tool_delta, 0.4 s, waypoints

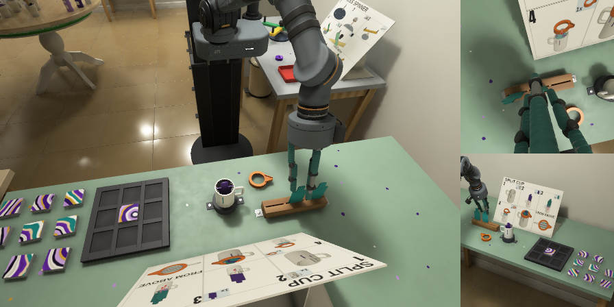R 195 505 310, 7 93 -37, -77 -19 -62, 37. Camera 1427, 0 76 65, 100 0 0

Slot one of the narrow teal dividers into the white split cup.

R499500503500501500500
